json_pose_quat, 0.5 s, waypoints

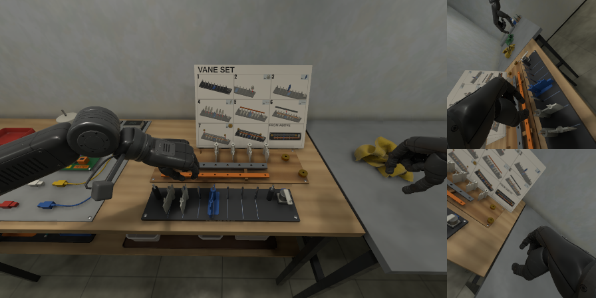R 399 -382 973, 0 -1 -100, 100 -1 0, 21, tips 15 21 124, 15 72 125, 6 43 74, -10 40 66, -21 39 59. L 451 94 914, 25 -10 -96, -9 99 -12, 5, tips 15 -33 124, 16 -62 126, 6 -43 73, -10 -40 65, -21 -40 58. Base. Head 0 32. Camera 167 -1 1266, 75 0 -67, 0 -100 0
{"right": {"position": [0.399, -0.382, 0.973], "rotation": [0.003, 0.711, 0.703, -0.002], "gripper": 0.021, "thumb": [0.015, 0.021, 0.124], "index": [0.015, 0.072, 0.125], "middle": [0.006, 0.043, 0.074], "ring": [-0.010, 0.040, 0.066], "little": [-0.021, 0.039, 0.059]}, "left": {"position": [0.451, 0.094, 0.914], "rotation": [0.124, -0.055, 0.989, -0.055], "gripper": 0.005, "thumb": [0.015, -0.033, 0.124], "index": [0.016, -0.062, 0.126], "middle": [0.006, -0.043, 0.073], "ring": [-0.010, -0.040, 0.065], "little": [-0.021, -0.040, 0.058]}, "base": [0.000, 0.000, 0.000], "head": [0.000, 0.559]}

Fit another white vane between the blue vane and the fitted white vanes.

{"right": {"position": [0.400, -0.383, 0.972], "rotation": [0.002, 0.711, 0.703, -0.002]}, "left": {"position": [0.618, 0.022, 0.895], "rotation": [0.131, -0.043, 0.990, -0.036], "thumb": [0.016, -0.033, 0.124], "ring": [-0.010, -0.041, 0.065]}}
